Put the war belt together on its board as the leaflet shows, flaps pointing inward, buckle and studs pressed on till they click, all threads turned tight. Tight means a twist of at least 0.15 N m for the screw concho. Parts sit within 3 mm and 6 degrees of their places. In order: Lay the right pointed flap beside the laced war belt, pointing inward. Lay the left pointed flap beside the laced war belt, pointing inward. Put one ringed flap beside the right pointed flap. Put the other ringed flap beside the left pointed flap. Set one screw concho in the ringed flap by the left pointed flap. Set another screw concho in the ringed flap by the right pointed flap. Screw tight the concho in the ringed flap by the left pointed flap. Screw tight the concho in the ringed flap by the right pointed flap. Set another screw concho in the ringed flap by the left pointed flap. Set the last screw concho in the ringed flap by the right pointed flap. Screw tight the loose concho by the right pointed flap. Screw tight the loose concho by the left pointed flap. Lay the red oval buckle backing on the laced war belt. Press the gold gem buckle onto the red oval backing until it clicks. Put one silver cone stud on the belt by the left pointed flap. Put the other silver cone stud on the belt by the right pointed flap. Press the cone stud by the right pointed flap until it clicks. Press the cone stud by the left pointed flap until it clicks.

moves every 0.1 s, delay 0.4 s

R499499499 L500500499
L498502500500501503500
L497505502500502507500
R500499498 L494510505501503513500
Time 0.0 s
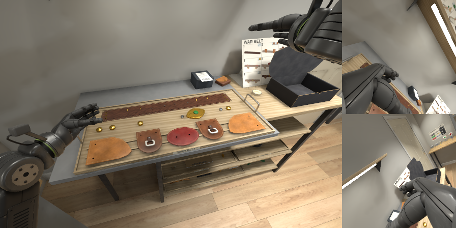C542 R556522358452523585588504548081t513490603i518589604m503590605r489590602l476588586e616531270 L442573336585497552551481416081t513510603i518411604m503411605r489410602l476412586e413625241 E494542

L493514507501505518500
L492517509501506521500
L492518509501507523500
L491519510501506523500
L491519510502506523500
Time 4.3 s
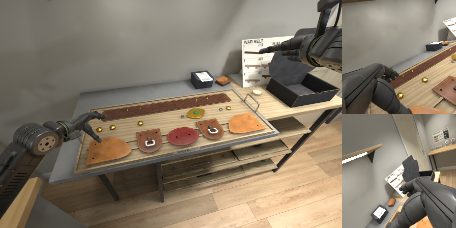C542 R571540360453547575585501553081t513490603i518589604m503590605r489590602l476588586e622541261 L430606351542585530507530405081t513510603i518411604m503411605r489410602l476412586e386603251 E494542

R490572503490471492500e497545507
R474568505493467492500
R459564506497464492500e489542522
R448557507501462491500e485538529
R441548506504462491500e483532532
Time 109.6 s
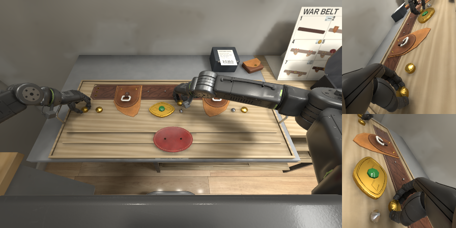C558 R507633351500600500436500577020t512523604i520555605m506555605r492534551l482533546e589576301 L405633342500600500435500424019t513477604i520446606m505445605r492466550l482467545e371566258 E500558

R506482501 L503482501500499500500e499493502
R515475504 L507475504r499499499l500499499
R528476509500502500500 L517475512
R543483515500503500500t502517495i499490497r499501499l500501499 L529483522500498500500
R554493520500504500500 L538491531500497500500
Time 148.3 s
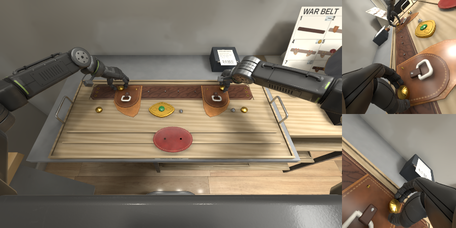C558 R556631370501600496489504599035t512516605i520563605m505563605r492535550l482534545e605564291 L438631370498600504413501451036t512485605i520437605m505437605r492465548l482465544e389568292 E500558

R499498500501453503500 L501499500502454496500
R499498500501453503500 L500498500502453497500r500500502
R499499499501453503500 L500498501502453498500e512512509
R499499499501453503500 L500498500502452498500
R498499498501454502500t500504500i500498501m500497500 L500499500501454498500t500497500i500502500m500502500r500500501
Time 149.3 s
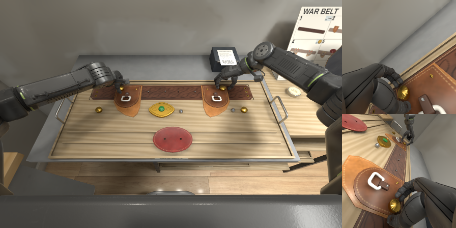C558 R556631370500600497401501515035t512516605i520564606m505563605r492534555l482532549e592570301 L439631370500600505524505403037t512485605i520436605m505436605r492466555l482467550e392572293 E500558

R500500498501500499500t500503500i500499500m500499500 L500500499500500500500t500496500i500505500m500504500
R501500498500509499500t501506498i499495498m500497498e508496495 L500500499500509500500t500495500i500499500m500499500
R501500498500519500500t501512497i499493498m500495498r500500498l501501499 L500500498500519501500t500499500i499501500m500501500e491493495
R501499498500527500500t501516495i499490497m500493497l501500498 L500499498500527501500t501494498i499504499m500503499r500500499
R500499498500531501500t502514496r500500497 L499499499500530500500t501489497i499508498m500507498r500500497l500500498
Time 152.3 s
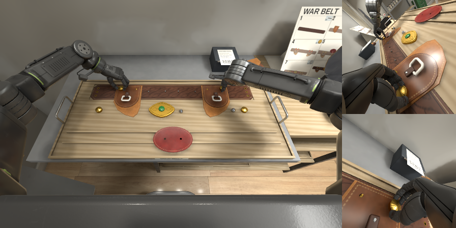C558 R556631370500600500543500590020t513523605i520556606m504555605r491535547l482535543e599568296 L439631370500600500400500505021t512477604i520445605m505444605r491464547l482465543e404572303 E500558

R500497499498463501500t500494500i500505500m500506500r500500501l500500501 L500497497503463498500t500505500i500494500m500494500r500500501l500500501
R500499499499457501500t500493500i500506500m500507500r500498503l500498502 L500498498501457498500t500507500i500493500m500494500r500500503l501502502
R501499499500455502500r500499505l500499504 L500499499501455498500r500499504l500502504e475491479
R501499499500454502500m501503500r500499503l500499503 L501499499501454497500m501498500r500501505l500501503
R501499499501454502500r500500502 L501499498501454497500r500501503l500500502
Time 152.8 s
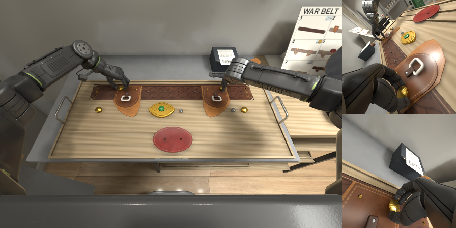C558 R556630370501600497521503598028t513519605i520560606m504559605r491535547l482535543e602565294 L439630370499600505402500481028t513480605i520441605m505439605r491465547l482465543e396571297 E500558

R501498500501454502500i499500500r500500502l500500501 L501499498501454496500r500500502l500500501
R501498501501454502500l500500501 L502499498501454496500r500500502l500500501
R501498501501454503500r500500502 L502498499502454496500l500500501
R499498500501453503500r500500502l501500501 L501498499502453497500r500500502l501500501e503507501
R499498499501453503500l501500501 L500497500502453497500l501500501
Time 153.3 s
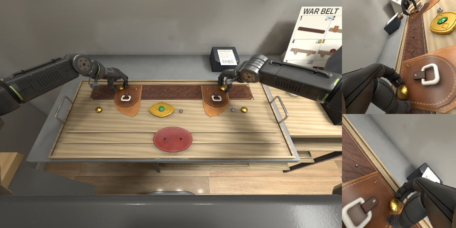C558 R556631370501600496463504593038t513514605i520564606m505564605r492534552l482533547e606563291 L438631370498600504429501430038t513486605i520436605m505435605r492466552l482467547e387567290 E500558

R498498499501453503500r500500502l500500501 L500498500502453497500r500500501l500500501
R499499499501453503500l500500501 L500498501502453498500l500500501
R498500499501454502500t500503500i500497500m500497500l500500502 L500499500501454498500t500497500i500503500m500503500l500500502
R499501498502460501500t500506500i500494500m500495500 L500501500498459499500t500495500i500505500m500505500e523509519
R499502498503468501500m500495500 L500503499495467500500t500495500
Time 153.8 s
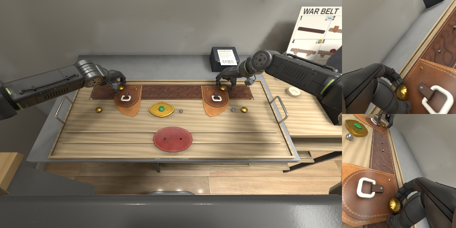C558 R557631370501600496414503551038t513514605i520564606m505564605r492534554l482533548e600568295 L439631370500600504486504401039t513486605i520436605m505435605r492466555l482467548e388569289 E500558

R500502498503480500500t499505500i500494500m500495500 L500502499495479500500t500495500i500505500m500505500
R500501498t499505500i500494500m500495500 Lt500496500i500505500m500505500
R500499498501496499500t500505500i500494500m500495500 Lt500496500i500505500m500505500
R500499498t500505500i500499500m500499500 Lt500495500i499500500m499500500
Rt500504499i500496499m500498499 Lt500495500m500499500
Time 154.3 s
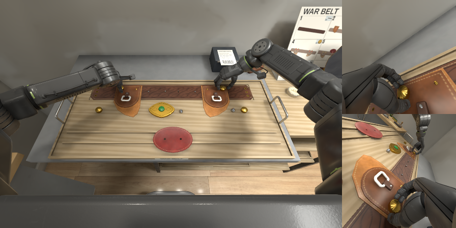C558 R556631370499600499400499497028t513519605i520559606m505560605r492534556l482533550e589571303 L439631370500600502541502409030t513482605i520440605m505440605r492466555l482467550e395573295 E500558

Rt501510497i499493498m500496498r500500498l501500498 Lt500496499i499504499m500503499
R500499498500505500500t501515495i499490497m500492497 L500500499500505501500t500492497i499508498m500506498r500500498l500500498
R500499498500515500500r500500497e514497492 L499500499500515500500t501487495i499511497m500509497l501500498
R500499498500524500500t501515496i499490497m499492497l500500498 L500499499500524500500t501486496r500500497
R500499498501529500500r500500498 L500499498500529500500t501488497i499507498m500505498l501500498
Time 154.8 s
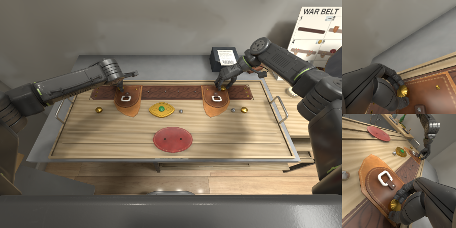C558 R556632370500600500400500491022t512522605i520557606m505557606r492534556l482533550e588571303 L439631370500600500547500412024t513477605i520442606m505442605r492466555l482467550e396573296 E500558

R500499499501531501500t502515496r500500498l500500498 L500499499500531500500t501487496i499508498m500505498r500500498
R501498499501531501500r500500498l501500498 L500499499500531500500m500506498r500500498l500500498
R501498499500531501500 L500499499500531500500i499509498r500500498l500500498
R500499499500531501500r500500498l500500498e517490487 L500499499501531499500r500500498
R500499499500532501500 L500499499501531499500t501489497i499508498m500505498r500500498l500500498
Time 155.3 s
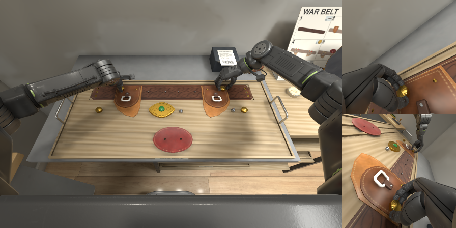C558 R556632370501600500401501517020t512523604i521555605m505556605r492534552l482533547e597570298 L439632370499600500523500403021t513477604i520444605m505444605r492466552l483467548e392572293 E500558

R501498499501532501500 L501499499500531499500t501488497m500506498r500500498e495490498
R501499499501532501500r500501498l500501499 L501499498500532500500t501489497m500505498r500499498l500499498
R501499499501531501500 L501499499500532500500t501488497m500506498
R501499499500531501500 L501499499500531500500t501487496i499508498
R501499499500531501500 L501498499500531500500r500499499l500499499
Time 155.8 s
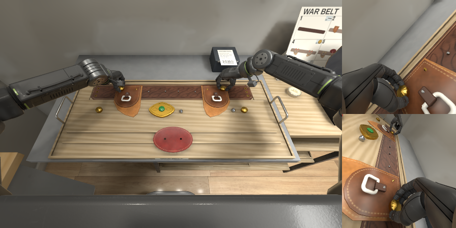C558 R556631370501600500418501558020t512523604i521555605m505556605r492534550l482533545e604566292 L439631370500600500478500402021t513477604i520444605m505444605r492466549l482467545e388569290 E500558

R500499499500531501500 L501498499500531500500
R500499499500532500500 L501499499501532500500
R501498499501532500500 L501499498501532500500
R501498499501532500500 L501499498500532500500
R501499499501532500500 L501499498500532500500
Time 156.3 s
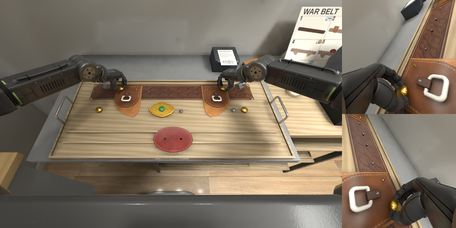C558 R556632370500600500451500587020t513523604i521555605m505556605r492534548l482534544e606562290 L439632370499600500438499421021t512477604i520444605m505444605r492465547l482465543e388567291 E500558

R501498499501532500500 L501499498500532500500
R501499499501532500500t501514496m501494498r500501499l500501499e489506510 L501499498500532500500
R501499499501531500500t501512497i498492498 L501499498500531500500
R501499499500531500500t501511497i498493498m500495499 L501498498500531500500t503487497m499506498r499499500
R501499499500531500500t501512497r499501499 L501498498500531500500
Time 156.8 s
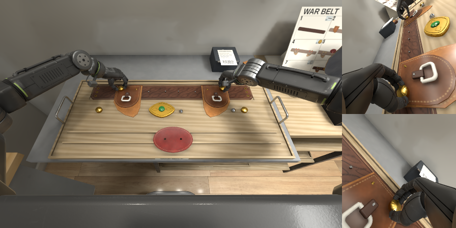C558 R556632370500600500498500600020t513523604i521555605m505556605r492534548l482534544e605565291 L439632370499600500408499460021t512477604i520444605m505444605r492465547l482465543e394571294 E500558

R501498499500526500500t500506498i499496499m500498499 L501498498500526500500t501493498i499504499m500503499
Rt500501500i501500500m501500500r500499500 Lt499500500i500501500m501500500r501501500
R501497498499502500500t500499500i501501500m500501500r501499501 L501497497502502501500t499501500i500499500m501499500e501496503
R500496498498490500500i500502500m500502500 L501496497504489501500t499501500i500498500m500498500
R500496499497478500500t500499500i500503500m500503500 L501496497505477500500t500501500i500497500m500497500
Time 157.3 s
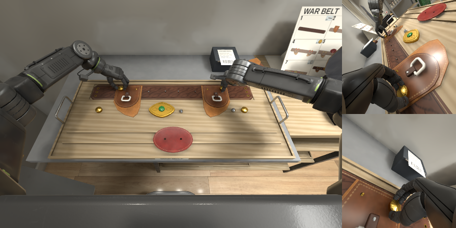C558 R556631370500600500537500593021t513522605i520555605m505555605r491536547l482535543e600567295 L439631370500600500400500499021t513477604i520444605m505444605r491464547l482465543e404572302 E500558

R499498499498467501500t500498500i500503500m500504500e512492491 L501497497504467499500t500502500i500497500m500497500
R500499499499459501500t500494500i500508500m500507500r500500502l500500502 L500498498503460498500t501506500i500494500m500494500r500501502l500501502
R501499499500455502500i499507500r500499503l500498504 L500499499501456497500r499501505l500502505
R501498499500454502500l501497504 L500499499501454497500i500496500m500496500r499500504l500501503e477489482
R500499499500453502500r499499505l501498504 L501499498501454497500r500500503
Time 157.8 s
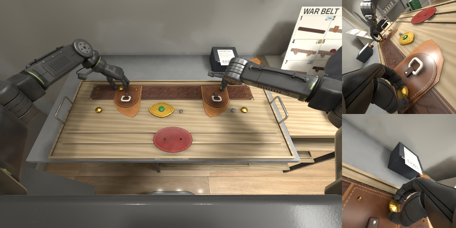C558 R556631370500600498532502595026t513519605i521557606m506558605r492535548l482535543e601566295 L439631370499600504400499492026t512480604i520441605m505442605r492465547l482465543e397571298 E500558

R500499499501453502500l500500502 L501499498501454497500r500500502l501501502
R500498500501454502500l500500502 L502499498501454496500
R501498501501454502500r500500502 L502498498501454496500r500500502l501501502
R500498501501454503500l500500501 L502498499502454496500r500500502l500500502
R499498500501453503500l500500501 L501498500502453497500
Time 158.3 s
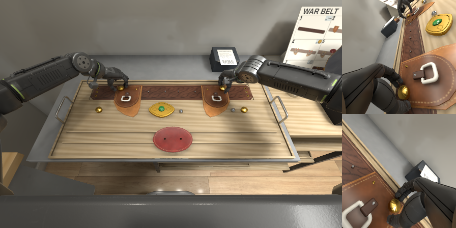C558 R556631370501600495469505595038t513514605i520565606m506564605r492533552l482533548e606563291 L438631370498600504424501435038t512486604i520436605m505436605r492466552l482467546e388567290 E500558

R499498499501453503500 L500498501502453497500r500500502
R498498499501453503500e471511523 L500498501502452498500r500500501
R498499499501453503500 L500498500502453498500
R498500499502457502500t500506500i500494500m499495500 L499500500500456499500t500495500i500505500m500504500
R499501498503463501500 L500502499497463499500e522506519
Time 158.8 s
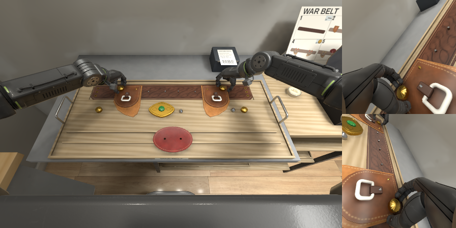C558 R557631370501600496418503557038t513514605i520565606m506564605r492533555l482533550e601567294 L439631370499600504479503402038t512486604i520436605m505436605r492466555l482468549e387569289 E500558

R499501498503474500500t500506500i500494500m500495500 L500502499495473500500t500495500i500505500m500504500
R500501498503485499500t500505500i500494500m500495500 L500501499t500496500i500505500m500504500e513494514
Rt500505500i500494500m500495500 Lt500496500i500505500m500504500e507493509
Rt500505500i500498500m500495500 Lt500496500i500506500m500504500
R500500498500505500500t500501499i499497499m500499499 L500500498499505500500t500496500i499500500m500502500
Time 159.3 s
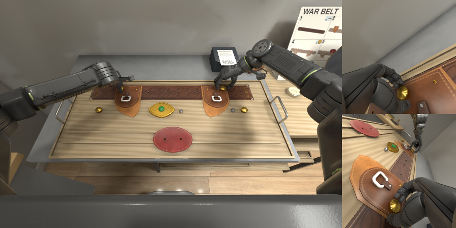C558 R556631370499600499400499497028t513519605i520559606m505560605r492533555l482533550e589570302 L439631370500600502541502409029t513482604i520440605m505440605r492466555l482468550e395573295 E500558

R501500498500515500500t500506498i499494498m500497498 L500499499500515500500t500499500i499502499m500501500
R501500498500524500500t501512497i499491498m500495498r500500498l501500498 L500499498500523500500t500495499i499505499m500503499r500500499
R501499498500529500500t501516496i499490498m500493498e524496484 L500499498500528500500t501489497i499509498m500505498r500500497l500499498
R501499498500531501500t503515496r500500497 L500499499500531500500t501485496i499510498m500507498l501500498
R500499498500531501500i498490497l501500498 L500499499500532500500t500487496m500507498l501500498
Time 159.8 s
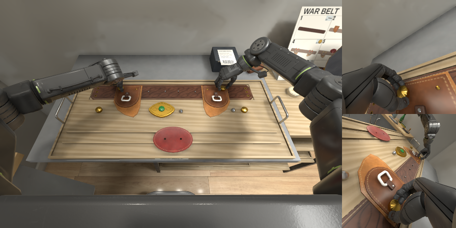C558 R556631370500600501400500494023t513521605i520557606m505557605r492533555l482533550e590570302 L439631370500600500544500410023t513478605i520443606m505442605r492466555l482468550e395571296 E500558

R500499498500532501500r500500498 L500499499500532500500t500486496i499510498m500508498r500500498l501499498
R500499498501532501500r500500498l500500498 L500499499500531500500r500500498l500500498
R500499499501532501500t505514496r500500498l500500498 L500499499500531499500r500500498l500500498
R500499499501532501500e512486492 L500499498500531499500i498508497r500500498l500500498
R500499499500531501500r500500498l500501498 L500499498500532499500
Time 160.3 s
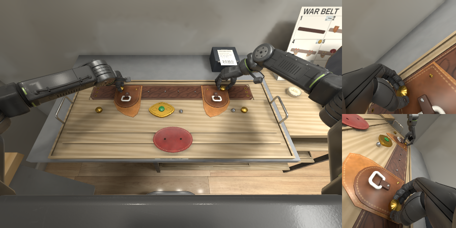C558 R556632370501600500406501534020t511524604i521556606m505556605r492533552l483533547e600568295 L439632370499600500505500400020t514477604i520445606m505443605r492466553l483467547e390568292 E500558

R500499498500531501500 L500499499501532500500t500486496r500500498l500499498
R500499498500531501500 L500499499501532500500
R500499498500531500500r500501499l500501499 L500499499501531500500
R500499498500531500500 L500499499500531499500r500499499l500499499
R499499498501532500500 L500499499500531499500
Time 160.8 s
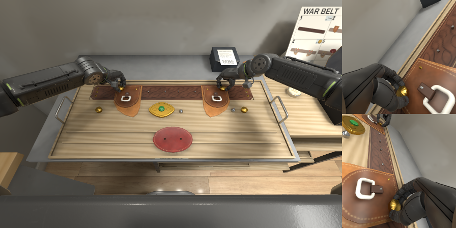C558 R556631370500600500430500572020t513523604i521556606m505555605r492533549l482533544e605563291 L439631370499600499461499408020t513476604i520445605m505443605r492466550l482467545e387566290 E500558

R499499498501532501500 L500499499500532499500
R500499499501532501500r500501499 L500499499500532500500
R500499499501532501500 L501499499500532500500r499499499
R500499499500532500500 L501499499500532500500
R499499499500532500500 L501499499500532500500
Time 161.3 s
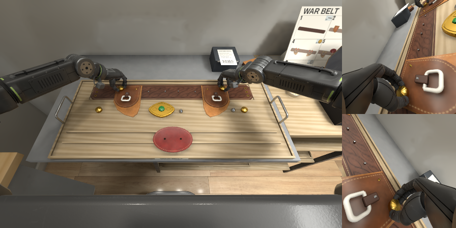C558 R556631370501600500467500595020t513524604i521556606m505555605r492534548l482535543e606562291 L439631370499600500426499433020t513477604i520445605m505444605r492465548l482465543e389568292 E500558

R499499499500532500500r499501499 L501499499500532500500e526501520
R500499499500532500500 L501499499500531500500
R500499499500531500500 L501499499500531500500
R500499499500526500500e484503514 L501499499500526500500
L501499498500517500500
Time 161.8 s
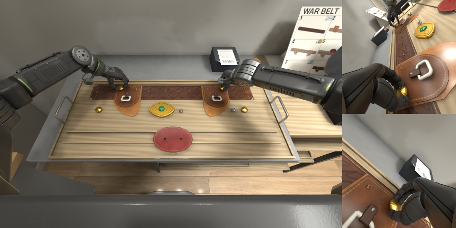C558 R556631370500600500512500599020t513523604i521556606m505555605r492535547l482535543e603565293 L439631370499600500404499473020t513477604i520445605m505444605r491464547l482465543e397571298 E500558

R500499499500508499500
R500499499 Lt499485495i500507498r500499500
Rt503512497i498491498m500496499
Rt503510497i499492498m500497499
Rt502508498i499494499m500498499 Lt500489497i499504499m500504498
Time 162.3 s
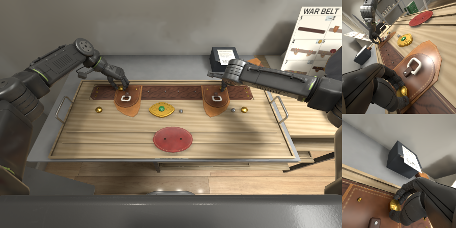C558 R556631370500600500546500589020t513523604i520556606m505555605r491536547l482535543e599567297 L439631370500600500400500508020t513477604i520446605m505444605r491464547l482465543e406571304 E500558

R500499499500499500500t501503499i500498499m500499499 L500498499501499501500t500496500i499501500m500502500
R500498499500497501500t499500500i500501500m500501500 L500498499501497501500t501500500i500499500m500499500
R500497499498491501500t500499500i500501500m500501500 L500497499503490500500t500501500i500498500m500499500
R500496500497483500500t500499500i500502500m500502500 L500496499505482500500t500501500i500498500m500498500
R500496500497472500500t500498500i500502500m500502500 L500496499505472499500t500502500i500497500m500498500e469495478
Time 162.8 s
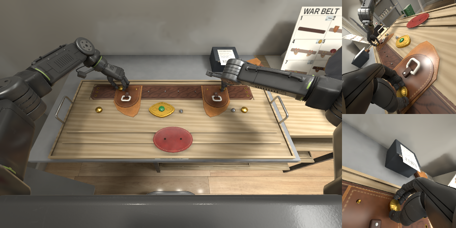C558 R556631370501600500547499588021t513522604i521556606m505555605r491536547l482535543e598567297 L439631370500600500400500509020t512478604i521447605m505444605r491464547l482465543e406571304 E500558

R500497499498463501500t500495500i500506500m500506500r500499501l500500501 L500497498503463498500t500505500i500494500m500495500r500501501l500500501e468493476
R500499498499457501500t500493500i499507500m500507500r500498503l500499503 L500498498502457497500t500506500i499491500m500493500l501502502
R501499498500454502500t500495500r500499505 L500499498501454497500i499494500r500502503l500501503
R501499499501453502500i499502499l501499504 L500499498501454497500r500501506l501502504
R501499499501453502500r500500502l500500503 L500499498501454497500r500501505l500501505
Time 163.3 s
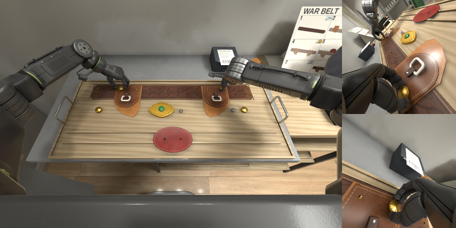C558 R556631370500600497527503596026t513520604i521559606m505558605r491536547l482535543e602565294 L439631370499600504401499487026t512481605i521443605m506442605r491464547l482465543e396569297 E500558

R501499500501454502500r500500502 L501499498501454497500
R501498501501454502500 L502499498501454496500r500500502
R501498501501454503500r500500502l501500501 L503499498501454496500r500500502
R500499500501454503500 L501498499501454497500l500500501e503506502
R499498499501454503500r500500502 L500498500502453497500
